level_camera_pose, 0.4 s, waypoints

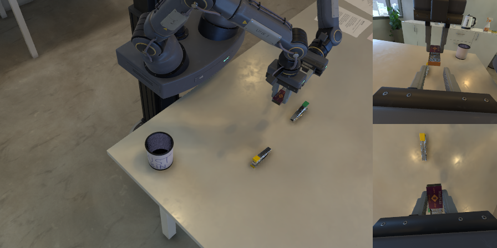R 303 966 854, 0 100 1, -77 0 63, 30. L 366 977 935, -62 22 -76, -77 -1 63, 37. Base. Camera 1923, 0 79 61, 100 0 0
R576741463500600501423500563030 L592744484438522424423499563037 B500500500

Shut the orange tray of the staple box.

R576741463500600501423500563029 L582744472438522424422499563000
